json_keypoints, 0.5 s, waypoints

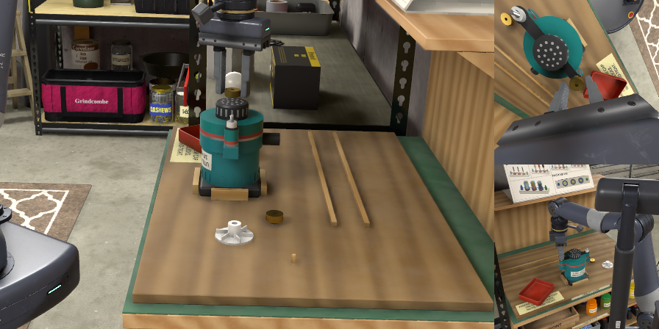R 317 385 169, 0 0 -100, -98 -21 0, 35. Camera 1040 -715 525, -50 79 -35, 84 54 3
{"arm": {"points": [317.7, 385.2, 289.3, 344.0, 390.6, 169.3, 290.6, 379.2, 169.4]}}

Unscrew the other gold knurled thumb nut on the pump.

{"arm": {"points": [318.0, 386.3, 289.5, 334.4, 363.8, 169.6, 300.1, 406.3, 169.4]}}
